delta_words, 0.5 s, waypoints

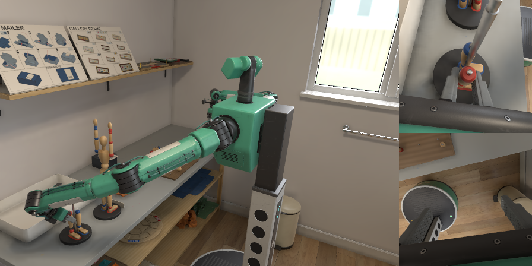R 131 647 1968, 0 100 0, 48 0 88, 110. L -513 826 1098, 31 76 58, 88 1 -48, 21. Base. Camera 927, 2 34 94, 100 -6 0

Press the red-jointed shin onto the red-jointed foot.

L down 11 away 1 tipaway 0 close 21 B500500500
